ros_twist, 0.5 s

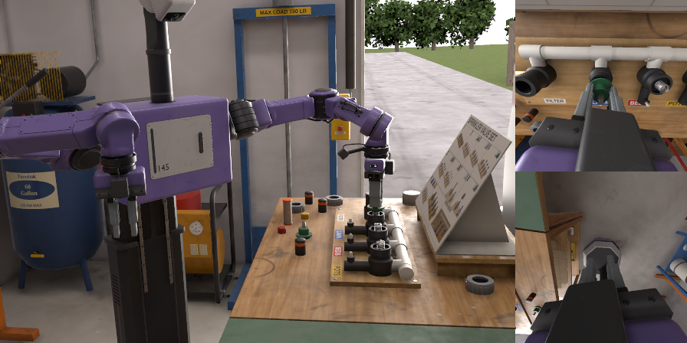R 390 -310 187, 0 0 -100, -50 -86 0, 23. L 461 395 105, 0 0 -100, 51 -86 0, 29. Base. Camera 1395 -799 553, -75 62 -23, 65 76 -4

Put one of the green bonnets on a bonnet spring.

right_twist: {linear: {x: 0.000, y: 0.000, z: 0.000}, angular: {x: 0.00, y: 0.00, z: 0.00}}
right_gripper: {position: 0.023}
left_twist: {linear: {x: 0.000, y: 0.000, z: -0.025}, angular: {x: 0.00, y: 0.00, z: 0.00}}
left_gripper: {position: 0.000}
cmd_vel: {linear: {x: 0.000, y: 0.000}, angular: {z: 0.000}}
